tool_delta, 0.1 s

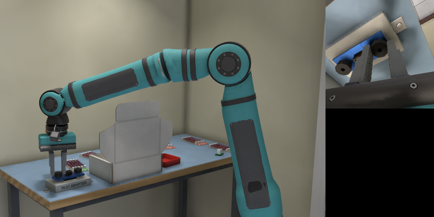R -330 439 1361, 0 100 0, -93 0 -37, 23. Camera 498, 0 17 99, 100 -2 0

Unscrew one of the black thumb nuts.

R501499499500500432477
